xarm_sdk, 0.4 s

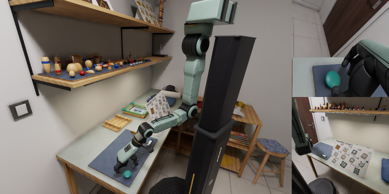R 131 431 56, 0 0 -100, 26 97 0, 35, tips 20 19 136, 20 94 137, 8 52 89, -13 48 79. Base. Camera -362 717 741, 71 -60 -38, -64 -77 3
arm.set_servo_cartesian([131.0, 431.3, 55.6, -179.8, 0.2, 165.2])
arm.set_gripper_position(260)
arm.move_thumb(20.0, 18.5, 135.9)
arm.move_index(20.3, 93.7, 137.0)
arm.move_middle(8.3, 52.1, 89.2)
arm.move_ring(-13.2, 48.3, 79.3)
base.move(0.0, 0.0, 0.0)

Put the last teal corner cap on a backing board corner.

arm.set_servo_cartesian([131.4, 431.1, 49.3, -179.9, 0.2, 165.1])
arm.set_gripper_position(263)
arm.move_thumb(20.0, 18.5, 135.8)
arm.move_index(20.1, 93.7, 137.0)
arm.move_middle(8.3, 52.9, 88.5)
arm.move_ring(-13.3, 48.2, 79.3)
